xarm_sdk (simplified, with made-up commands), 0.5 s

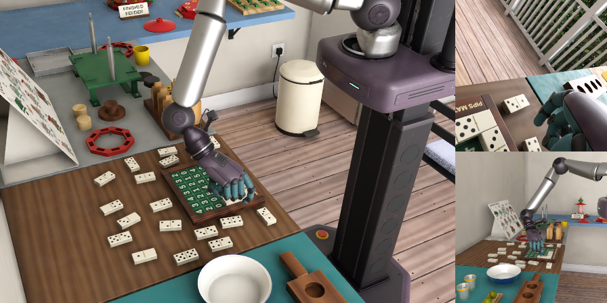R 452 61 44, -6 11 -99, -57 81 13, 39, tips 14 10 115, 15 83 115, 6 44 75, -10 40 67, -22 39 60. Base. Camera 910 896 869, -38 -72 -58, -89 45 3
arm.set_servo_cartesian([452.4, 61.4, 44.3, 172.6, 0.7, -145.2])
arm.set_gripper_position(341)
arm.move_thumb(14.3, 9.8, 114.5)
arm.move_index(15.0, 83.1, 115.0)
arm.move_middle(6.1, 43.6, 74.7)
arm.move_ring(-9.9, 40.3, 66.6)
arm.move_little(-21.5, 39.1, 60.1)
base.move(0.0, 0.0, 0.0)

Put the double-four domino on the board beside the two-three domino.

arm.set_servo_cartesian([471.4, 93.2, 31.8, 179.8, 0.1, -102.0])
arm.set_gripper_position(340)
arm.move_thumb(14.2, 9.8, 114.7)
arm.move_index(15.1, 82.8, 114.6)
arm.move_middle(6.1, 43.7, 74.8)
arm.move_ring(-9.9, 40.2, 66.7)
arm.move_little(-21.4, 39.1, 60.2)
base.move(-0.1, 0.1, 0.0)
